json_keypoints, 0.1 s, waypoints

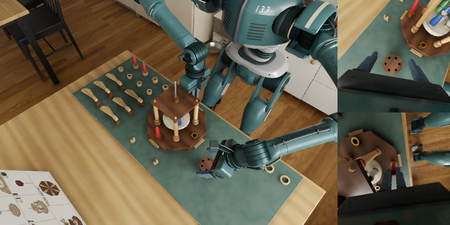R 382 5 105, 0 0 -100, -100 -1 0, 12. L 541 211 69, 21 -59 -78, -94 -35 1, 85. Base. Camera 864 421 833, -39 -46 -79, -72 69 -5
{"right": {"points": [381.7, 6.0, 225.4, 398.0, 5.5, 105.4, 365.6, 5.2, 105.4]}, "left": {"points": [515.7, 281.3, 162.8, 491.3, 192.5, 69.6, 590.1, 229.2, 68.3]}, "base": [0.0, 0.0, 0.000]}

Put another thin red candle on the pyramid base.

{"right": {"points": [381.7, 5.7, 218.0, 391.8, 5.3, 98.0, 371.5, 5.3, 98.0]}, "left": {"points": [515.7, 281.4, 162.8, 491.3, 192.5, 69.7, 590.0, 229.2, 68.3]}, "base": [-0.3, -0.3, 0.000]}
